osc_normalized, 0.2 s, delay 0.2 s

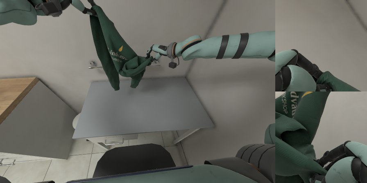R 524 -117 612, 35 35 -87, 62 61 50, 1, tips 16 33 103, 21 48 105, 3 46 105. L 525 93 812, 41 -65 -64, -64 30 -71, 0, tips 12 -31 105, 18 -41 105, 3 -38 105. Base. Head -6 49. Camera 85 -8 881, 64 -7 -77, -10 -99 0

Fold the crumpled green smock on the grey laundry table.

[0.003, -0.008, 0.001, -0.001, -0.013, 0.000, 0.99, -0.007, -0.051, 0.029, 0.008, 0.045, 0.024, -0.003, 0.042, 0.015, 0.000, 0.000, 0.000, 0.000, 0.000, 0.000, 1.00, 0.000, 0.000, 0.000, 0.000, 0.000, 0.000, 0.000, 0.000, 0.000, 0.000, 0.000, 0.000, 0.000, 0.000]
